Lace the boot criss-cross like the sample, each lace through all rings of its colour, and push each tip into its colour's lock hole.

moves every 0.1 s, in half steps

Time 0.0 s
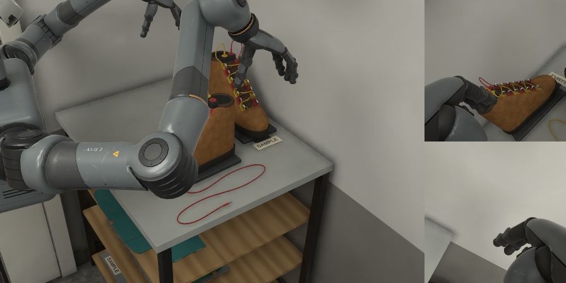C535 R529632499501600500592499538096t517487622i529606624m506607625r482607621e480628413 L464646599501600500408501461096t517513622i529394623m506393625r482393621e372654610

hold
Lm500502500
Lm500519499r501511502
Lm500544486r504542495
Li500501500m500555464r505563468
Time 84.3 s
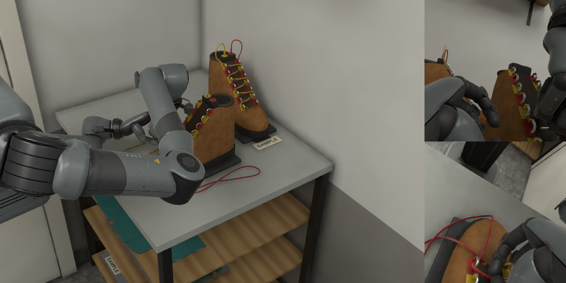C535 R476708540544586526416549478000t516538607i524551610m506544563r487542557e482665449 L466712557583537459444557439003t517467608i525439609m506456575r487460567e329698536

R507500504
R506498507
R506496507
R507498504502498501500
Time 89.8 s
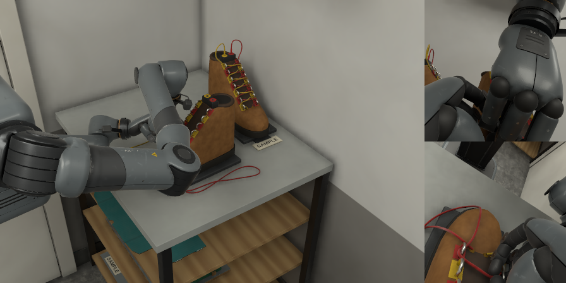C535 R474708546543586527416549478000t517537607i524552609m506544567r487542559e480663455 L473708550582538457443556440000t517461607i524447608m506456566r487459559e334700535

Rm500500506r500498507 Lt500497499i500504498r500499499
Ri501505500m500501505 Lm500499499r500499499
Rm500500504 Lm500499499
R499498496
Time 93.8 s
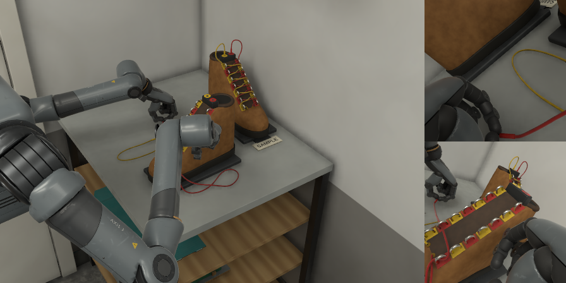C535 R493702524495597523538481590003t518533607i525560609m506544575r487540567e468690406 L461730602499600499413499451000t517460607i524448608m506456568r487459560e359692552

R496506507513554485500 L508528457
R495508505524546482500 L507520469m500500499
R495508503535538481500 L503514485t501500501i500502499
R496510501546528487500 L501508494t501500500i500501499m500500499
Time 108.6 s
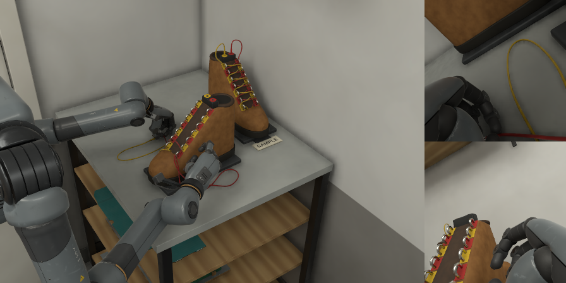C535 R491709529484531594577445532003t518533607i525560609m506544575r487540567e433705402 L461736591500600500437500423000t516462607i524448609m506456572r487460564e361700539

Lm500500497r500500497
Lm500500497r500500497
Lm500500497r500500497
hold
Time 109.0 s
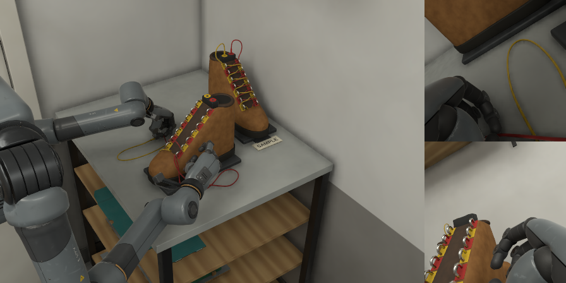C535 R491709529484531594577445532003t518533607i525560609m506544575r487540567e433705402 L461736591500600500437499423000t516462607i524448609m506456568r487460560e361700539

Li499507495m500500497r500499497
hold
Lm500500497
L500498500m500499498r500499499
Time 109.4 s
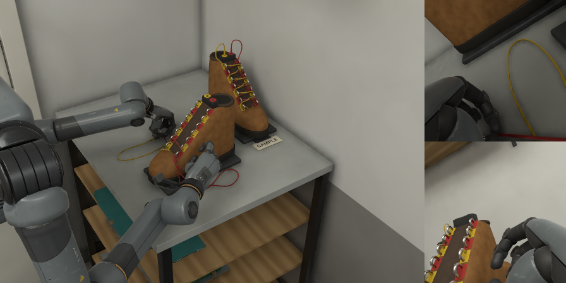C535 R491709529484531594577445532003t518533607i525560609m506544575r487540567e433705402 L461736591500600500437499423000t516462607i524448609m506456565r487459557e361700539

L500494500500502500500
L502484500504508501500
L503472497511520502500
L505462495515534504500
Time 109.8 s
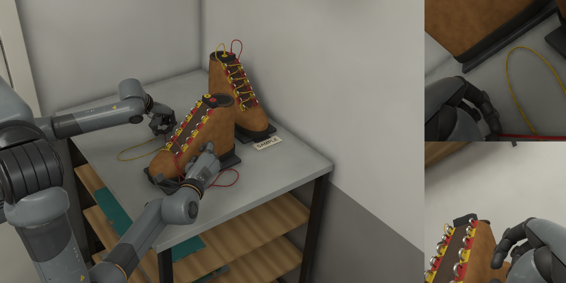C535 R491709529484531594577445532003t518533607i525560609m506544575r487540567e433705402 L461732590499600505429503430000t516462607i524448609m506455564r487458557e360699540

L507456494522548507500
L509454494525558508500
L507456494525560510500
L507458494524560515500
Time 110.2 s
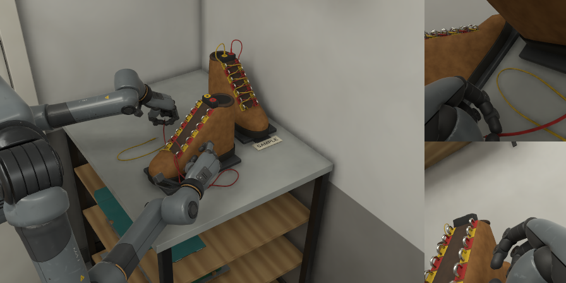C535 R491709529484531594577445532003t518533607i525560609m506544575r487540567e433705402 L463722590497597525406506467000t516462607i524448609m506455564r487458557e356695548

L508458492523562517500
L508460490519562518500
L505460488515562519500
L505462486511562520500
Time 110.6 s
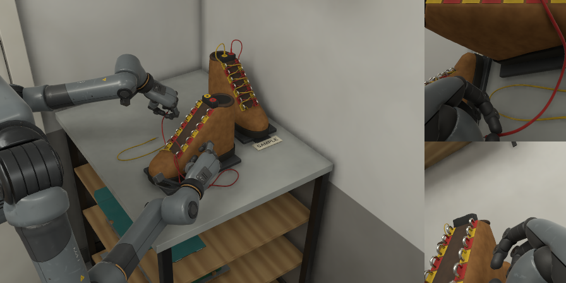C535 R491709529484531594577445532003t518533607i525560609m506544575r487540567e433705402 L464712588499592540401493514000t516462607i524448609m506455564r487458557e355685559

L504464485509564520500
L504466481507564521500
L503468477503564520500
L504472472501564520500
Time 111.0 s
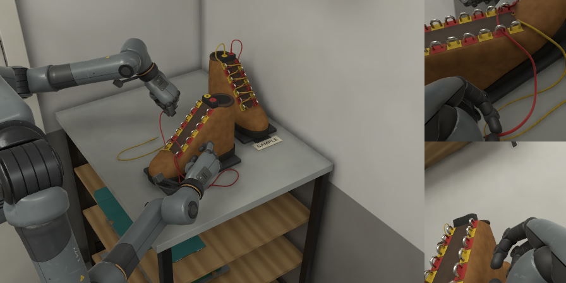C535 R491709529484531594577445532003t518533607i525560609m506544575r487540567e433705402 L465705583506590544422477558000t516462607i524448609m506455564r487458557e358675567

L503476468500564518500
L502480465502566516500
L503484460501566514500
L502488456501566512500
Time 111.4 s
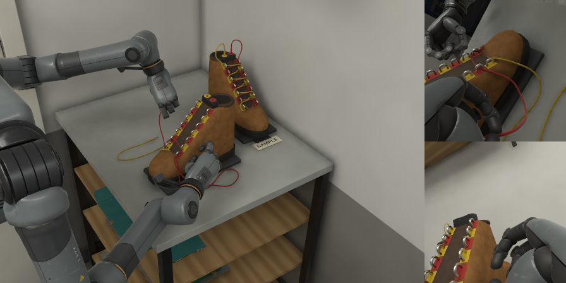C535 R491709529484531594577445532003t518533607i525560609m506544575r487540567e433705402 L466701575517590540463468587000t516462607i524448609m506455564r487458557e365668571

L499492453505566511500
L500494449509566510500
L500498442513564509500
L497500439516564508500
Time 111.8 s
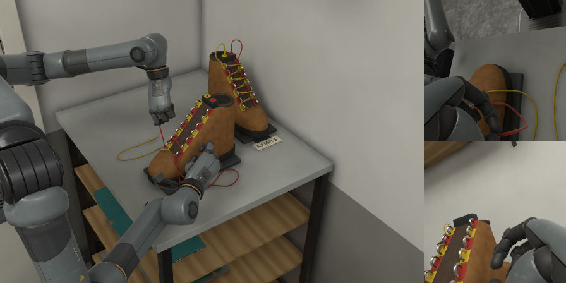C535 R491709529484531594577445532003t518533607i525560609m506544575r487540567e433705402 L466700563529589536512460591000t516462607i524448609m506455564r487458557e372665571

L497502437521562509500
L503504436521554509500
L512506439516540506500
L522508445512528505500
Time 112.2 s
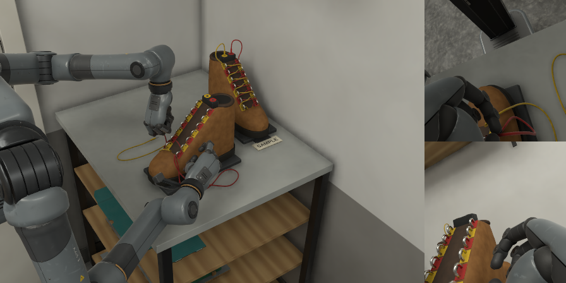C535 R491709529484531594577445532003t518533607i525560609m506544575r487540567e433705402 L468701549537586536545450573000t516462607i524448609m506455564r487458557e380663569

L532510455
L539510464
L534506477500500500500
L526502489
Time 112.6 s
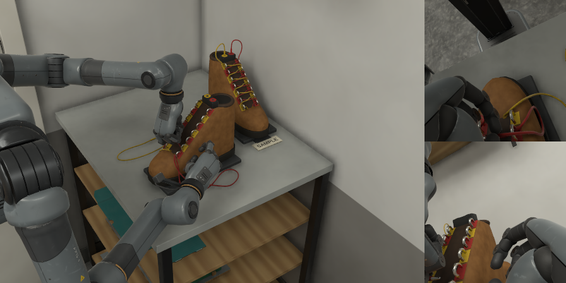C535 R491709529484531594577445532003t518533607i525560609m506544575r487540567e433705402 L476703542537586536549449571000t516462607i524448609m506455564r487458557e389663564

L516498498
L507498502
hold
hold
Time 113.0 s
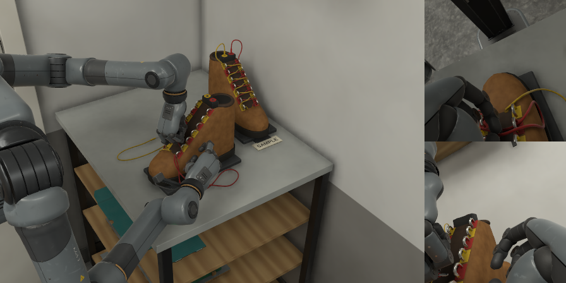C535 R491709529484531594577445532003t518533607i525560609m506544575r487540567e433705402 L478703543537586536549449571000t516462607i524448609m506455564r487458557e391662563

hold
hold
hold
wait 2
Lt502496498i500505497r500499500
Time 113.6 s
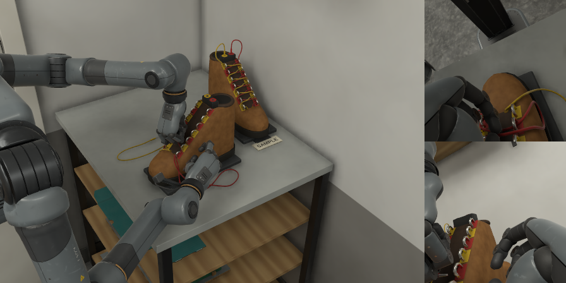C535 R491709529484531594577445532003t518533607i525560609m506544575r487540567e433705402 L477703543537586536549449571000t516462607i524448609m506455564r487458557e391662564

Lt502497499i500504498m500500501r500500501
Lm500500502r500501502
hold
Lt501495498i499506496
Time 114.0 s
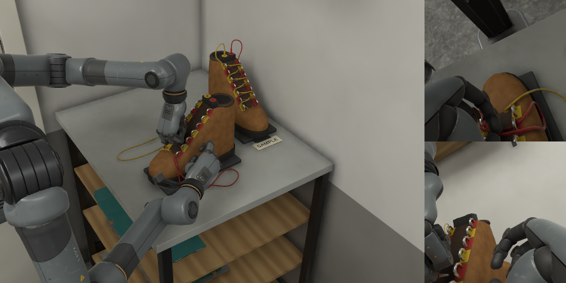C535 R491709529484531594577445532003t518533607i525560609m506544575r487540567e433705402 L477703543537586536549449571000t517462607i524448610m506455566r487459558e391662564

hold
Lt502494497i500507495m500500499r500499500
hold
Lt502493497i499508495m500500498r500499498
hold
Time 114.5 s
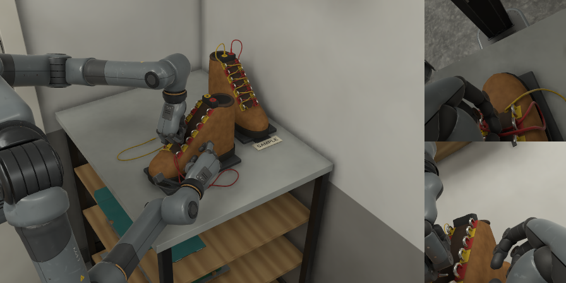C535 R491709529484531594577445532003t518533607i525560609m506544575r487540567e433705402 L477703543537586536549449571000t516462607i524448609m506455565r487458558e391662564

hold
Lt502496498i499505497
Lt503497499m500500502r500501502
hold
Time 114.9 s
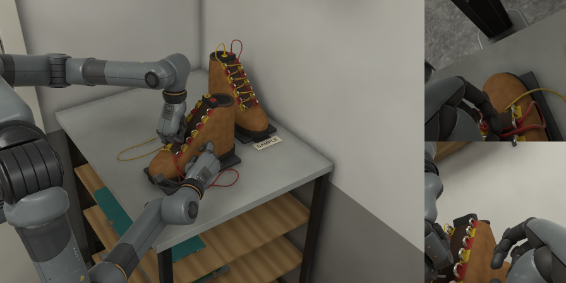C535 R491709529484531594577445532003t518533607i525560609m506544575r487540567e433705402 L477703543537586536549449571000t515462607i524449609m506455564r487458557e391662564

Lm500501503r500501503
hold
hold
Lt502495498
hold
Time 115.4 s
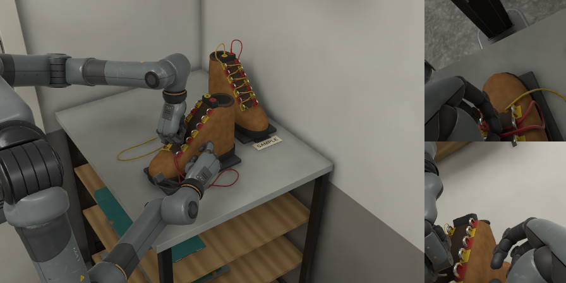C535 R491709529484531594577445532003t518533607i525560609m506544575r487540567e433705402 L477703543537586536549449571000t516462608i524449610m506456567r487459560e391662564

Lt502494497i500507496m500499499r500499499
hold
Lt502493497i499507495m500499498r500499498
hold
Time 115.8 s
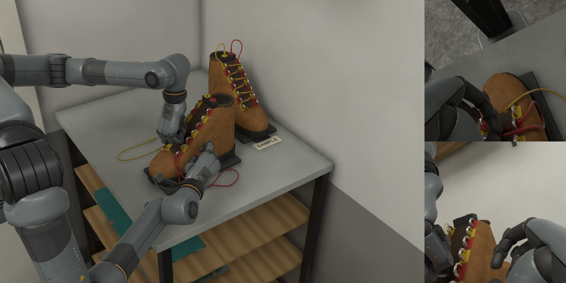C535 R491709529484531594577445532003t518533607i525560609m506544575r487540567e433705402 L477703543537586536549449571000t516462607i524449610m506455566r487458558e391662564

Lm500500498r500500498
Lt502495497i499506496
Lt502496498i500505497m500500501r500500501
L502504500498498499500
L502508500496496499500m500501503r500501503
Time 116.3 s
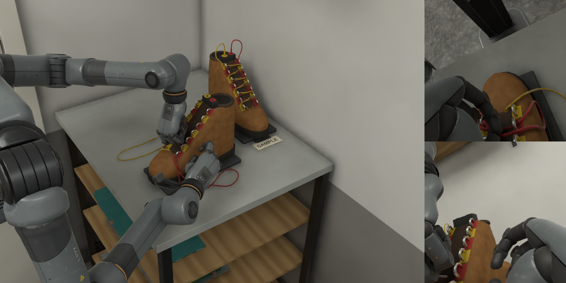C535 R491709529484531594577445532003t518533607i525560609m506544575r487540567e433705402 L478704543537586535548450572000t516462607i524449610m506455566r487458558e391662564

R500500500500500502500 L500508500496496501500
L502506500496496501500t502494498m500500501r500500501
L504500501i499506496m500500499r500500499
L505496503t502493497m500499498
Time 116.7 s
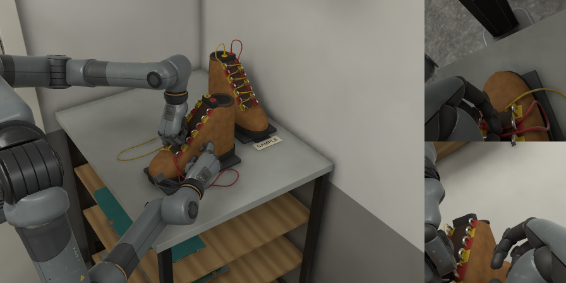C535 R491709529484531594578445532003t518533607i525560609m506544575r487540567e433705402 L478704543536587534546452574000t516462608i524449610m506456567r487458559e391663563

R498500500498500500500 L505494505i499507495r500499498
L505494505t502496498i500505497m500500499
L507492504m500501501r500500501
R500498498500500502500 L507492504
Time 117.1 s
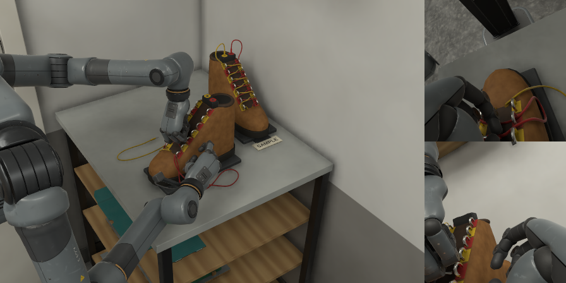C535 R491709529484532593578446532003t518533607i525560609m506544575r487540567e433705402 L480703544536587534546451574000t516462608i524449610m506456566r487458559e392662563

L505494505
L505496505m500500502r500501501
L505498503
R498500500498498500500 L505500503
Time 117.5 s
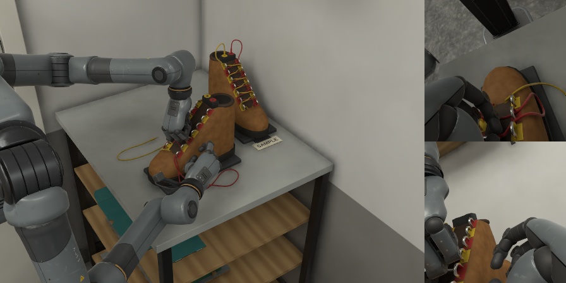C535 R491709529483531593578446532003t518533607i525560609m506544575r487540567e433705402 L481702545536587534546451574000t516462608i524449610m506456568r487459560e393661563

L504502501
R500498500500500502500 L503502497
L502500493
L502500491
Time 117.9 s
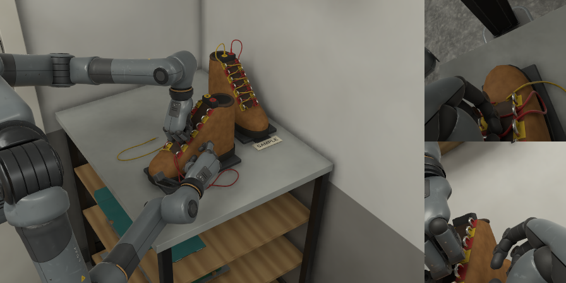C535 R491708529482532593579447533003t518533607i525560609m506544575r487540567e434705401 L482703544536587534546451574000t516462608i524449610m506456568r487459560e394661562

L504500491
R500500500498500500500 L506500492
L504500493
R500500500500498502500 L504500491
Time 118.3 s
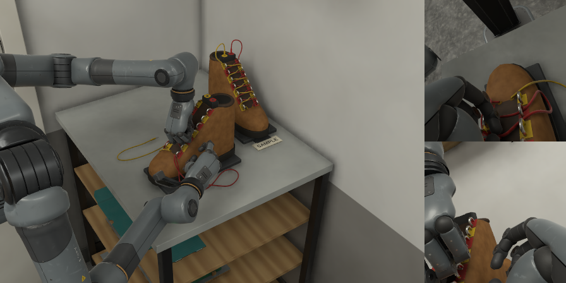C535 R491708529482532593579448533003t518533607i525560609m506544575r487540567e434705401 L483703542536587534546451574000t516462608i524449610m506456568r487459560e395661561

L504500491
R500500500 L504500493
R500500500498500500500 L504500493
L504500493
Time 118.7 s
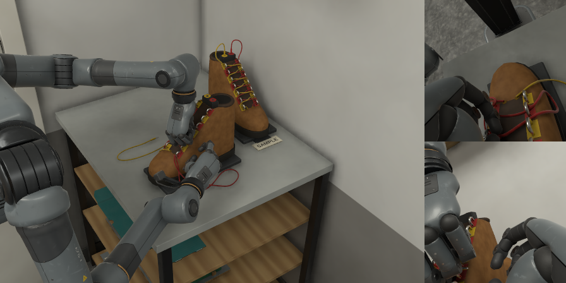C535 R491708529481532593579449534003t518533607i525560609m506544575r487540567e435705401 L484703540536587534546451574000t516462608i524449610m506456568r487459560e396661560

hold
L501500498
hold
hold
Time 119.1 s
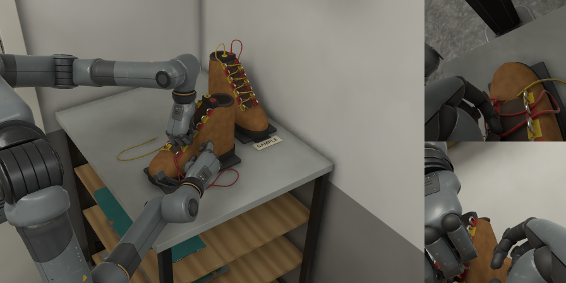C535 R490708529481532593579449534003t518533607i525560609m506544575r487540567e435705401 L484703540536587534546451574000t516462608i524449610m506456568r487459560e397661560

R486486528502500501500
R474474552504498501500
R478480544 Lt502494497i500506496m500500499
R489492521
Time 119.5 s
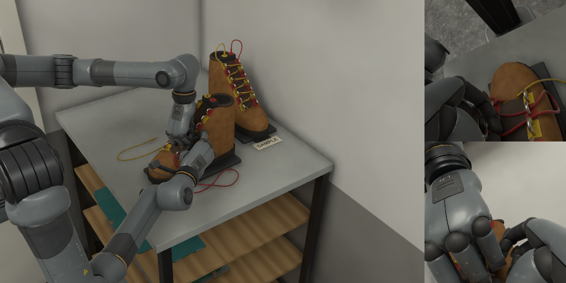C535 R486705537480531593579448534003t518533607i525560609m506544575r487540567e434706407 L484703540536587534546452574000t516462608i524449610m506456568r487459560e397661560

R496498507 Lt502493497m500500497r500499498
R497498505 Li500507495
Lm500499498r500499498
Lt502492497m500499498r500499498
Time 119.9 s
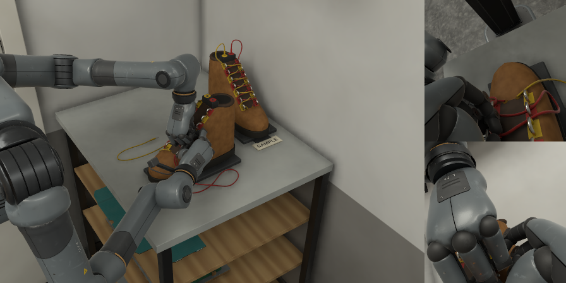C535 R486704538480531593579448534003t518533607i525560609m506544575r487540567e433707408 L484703540536587534546451574000t516462608i524449610m506456565r487458558e397661560

Rt500503500i500498500
Rt500505500i500495500
hold
Ri499495500
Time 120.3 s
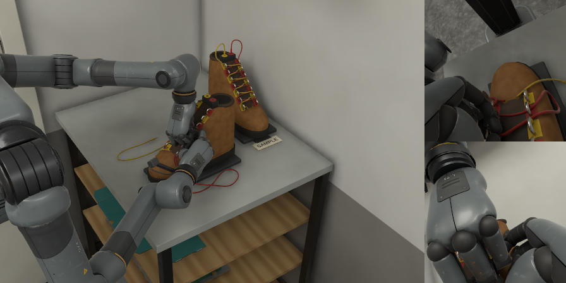C535 R486704538480531593579448534000t518537607i525556609m506544575r487540567e433706408 L484703540536587534546451574000t517462608i524449610m506455564r486457557e397661560

Rt499502501i499495500
Rt499502501i499495500
Rt500499500i500500499
Rt500502498i500498497m500500498r500501498
Rt501504497i500496496m500500497r500500497
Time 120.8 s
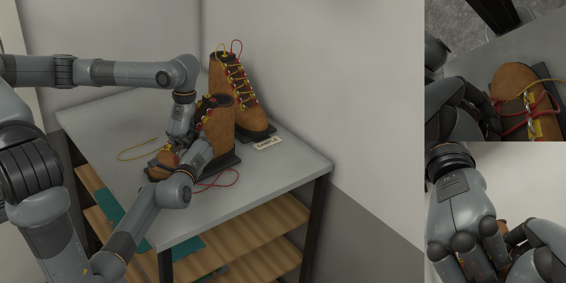C535 R486704538480531593579448534000t518538607i524553608m506544575r487540567e433706408 L484703540536587534546451574000t517462608i524448610m506455564r486457557e397661560

Rt501505497m500500497r500500497
Rt501503499i500497499m500500497r500500497
Rt500501500i500498500m500500497r500500497
Rm500500497r500500497
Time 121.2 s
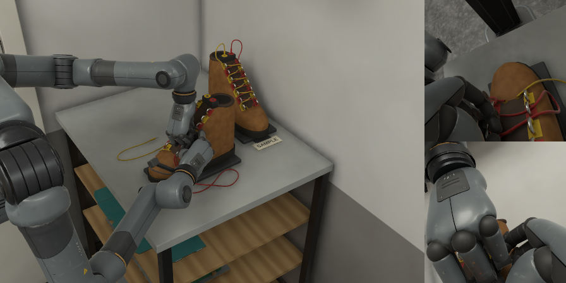C535 R486704538480531593579448534000t518538606i524553608m506544570r487540562e433707408 L484703540536587534546452574000t517462608i524448610m506455564r486457557e397661560

Rm500500497r500500497
Rt500502500m500500497r500501498 Lt502495497i500505496m500501502r500501502
Lt501499499i500499498m500500506r500501505
Lt501502500i501495499m500501510r500502509
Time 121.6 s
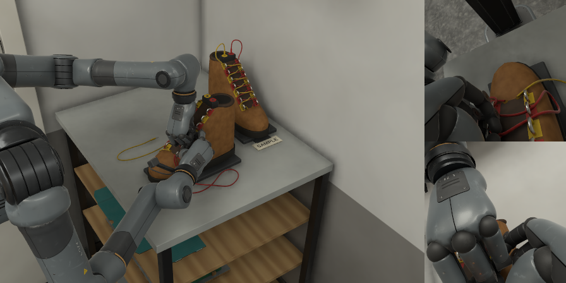C535 R486704538480531593579448534000t518538607i524553609m506544567r487541559e433706408 L484703540536587534546451574000t517462607i524448610m506456566r487458559e397661560

Lt500503500i500495499m500500509r500502507
Li501495500r500501505
hold
L498498500t500502500
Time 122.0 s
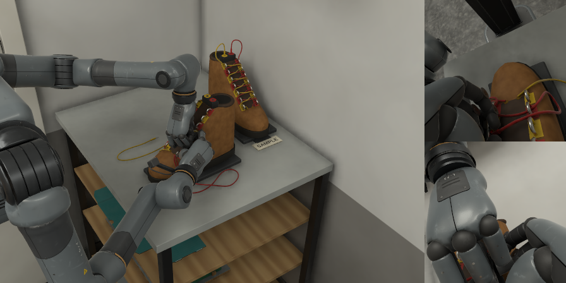C535 R486704538480531593579448534000t518539607i524553609m506544567r487541559e433706408 L484703540536587534546451574000t517464607i525442609m506456575r487460567e397661560

L494494501t500505500i501496500
R500500500496502501500 L487490505i500498500
R500500498490504502500 L478484512498498499500t500502500
R500498498476512504500 L470482522486494495500
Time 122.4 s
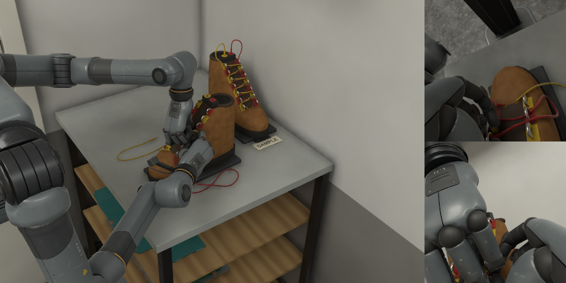C535 R486705538481534592580450534000t518539607i524553609m506544567r487541559e433707408 L481700541536587534546452575005t517469607i525439609m506456575r487460567e394661562

R499496496458522506500 L462484532473490490500t500499500
R499492496442532508500t501502499i500497498e497504523 L461486542457484484500
R500492498432538508500t501503499i500496498r500501499e524500546 L463490550445478478500
R503492497428540509500t501504498i500495497m500501498r500501498 L464494554440476475500
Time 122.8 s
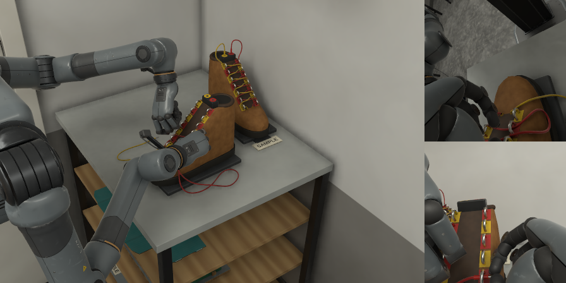C535 R487704536498567574590468531000t518539607i524553609m506544567r487541559e433707413 L473697549544589512531472591004t517468607i525439609m506456575r487460567e378667568

R502494500427538512500t501505498i500494497e557486599 L464496554440476475500
R499496502427538514500t501506497m500501498r500501498e593464605 L463496552440476475500
R500496502429538511500e610442607 L467498549442476475500
R504496499440530508500m500500499e588442590 L473500540454480480500
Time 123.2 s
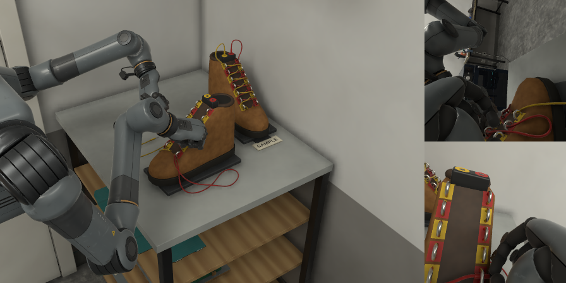C535 R487704535507595529598489514000t517539607i524551609m506545564r486543557e450700435 L466696559562577484512512599004t517468607i525439609m506456575r487460567e359676566

R503496497458520506500t501503499i500497498m500499501r500500501 L482500527468486487500
R501498498478510503500m500499502r500499502 L490500511482494494500
R500498498492504502500m500499503r500499503 L498500500
Rt501502499i500498499m500500501r500499501 L501500498500500500500
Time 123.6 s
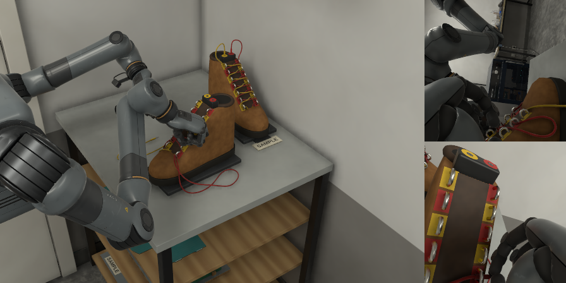C535 R487704534506599509600493506000t517539607i524552609m506544566r487542559e455695444 L463696563568570476507527596004t517468607i525439609m506456575r487460567e356680564

hold
hold
R500500502
R502500500 L500500500499498502500
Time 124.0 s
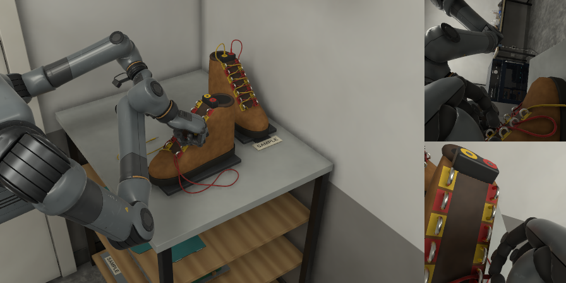C535 R487704534506599509600494506000t517539607i524552609m506544566r487542559e455695445 L463696563568570476507526596004t517468607i525439609m506456575r487460567e356680564

R503500497500500498500 L502498500498492511500
R506500492 L506496501497482521500
R513500485500498500500 L511494503495470532500
R525504477502492501500e515502470 L514494507493462541500
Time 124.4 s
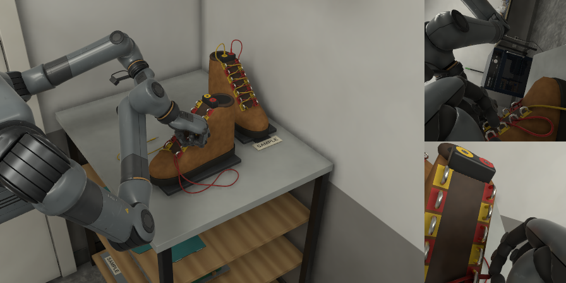C535 R489704532506599509600493506000t517539607i524552609m506544566r487542559e455695443 L464696563559579483489529595004t517468607i525439609m506456575r487460567e355678565

R546516470506482507500e522504447 L516494506492454543500
R566528467507468511500 L518494506490450544500
R580542464503454512500t502503499i500497498 L518494506489448540500
R587550460498446509500 L516496508488444536500
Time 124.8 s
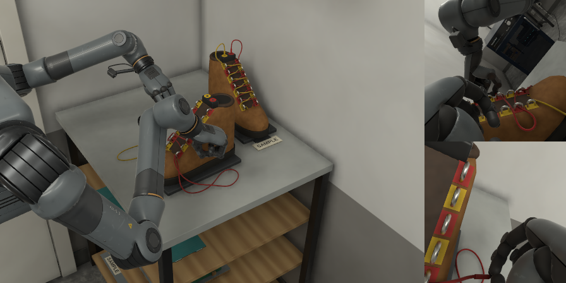C535 R502710526497599512596500529000t517539607i524552609m506544566r487542559e461696429 L467695566535594493447525581004t517468607i525439609m506456575r487460567e356673568

R587556458492446502500 L515496509485442530500
R580560458487450497500r500500501 L513498509482440527500
R570560456487458491500m500500501 L511500510481438523500
R553556464491470490500 L513502509481438517500
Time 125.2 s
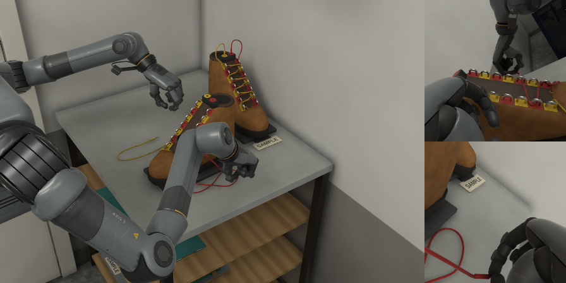C535 R520723516496600501579503562000t517539607i524552609m506544566r487542559e468691417 L470695568517598492413519545004t517468607i525439609m506456575r487460567e356672569

R519550483498482490500m500500502r500500501 L512504505479438513500
R487542505501490494500 L511504503478438510500
R466534521 L511504502476438504500
R461526526m500500499 L508504500475436500500
